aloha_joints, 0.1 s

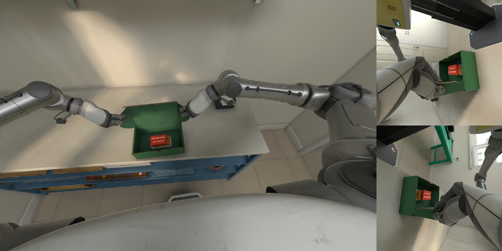R joints 50 58 -59 126 96 -43 -86, 523 -54 992, 47 47 -74, -72 70 -1, 0, tips 17 40 134, 24 53 135, 6 55 134, -12 55 132. L joints 36 77 -42 118 125 -56 -120, 522 247 991, 47 -47 -75, 71 70 1, 0, tips 17 -42 134, 19 -55 135, 6 -56 135, -11 -55 132. Torso joints 792. Base. Head -8 56. Camera 125 -9 1478, 55 -8 -83, -14 -99 0
[0.620, 1.337, -0.726, 2.053, 2.185, -0.976, -2.100, 0.00, 0.017, -0.042, 0.134, 0.019, -0.055, 0.135, 0.006, -0.056, 0.135, -0.011, -0.055, 0.132, 0.878, 1.020, -1.025, 2.207, 1.669, -0.748, -1.509, 0.00, 0.017, 0.040, 0.134, 0.024, 0.053, 0.135, 0.006, 0.055, 0.134, -0.012, 0.055, 0.132, 0.792, 0.000, 0.000, 0.000, -0.140, 0.979]

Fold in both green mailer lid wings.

[0.564, 1.404, -0.752, 2.195, 2.057, -0.735, -1.921, 0.00, 0.016, -0.069, 0.122, 0.021, -0.039, 0.127, 0.006, -0.049, 0.132, -0.011, -0.049, 0.129, 0.805, 1.016, -1.062, 2.318, 1.265, -0.668, -1.128, 0.00, 0.021, 0.067, 0.122, 0.022, 0.040, 0.128, 0.006, 0.051, 0.132, -0.011, 0.047, 0.129, 0.792, 0.000, 0.000, 0.000, -0.140, 0.976]
